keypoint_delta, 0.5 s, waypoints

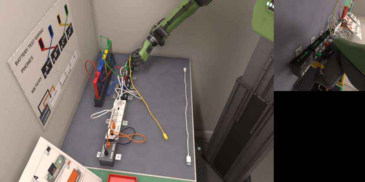R -35 760 947, -87 48 13, -4 19 -98, 4, tips 18 33 107, 19 58 109, 6 45 63, -10 43 55. Base. Camera 824, 0 73 69, 100 0 0

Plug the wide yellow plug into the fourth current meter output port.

R496502504501501500500499509t501510494i502487492m500500499r500500500 B500500500
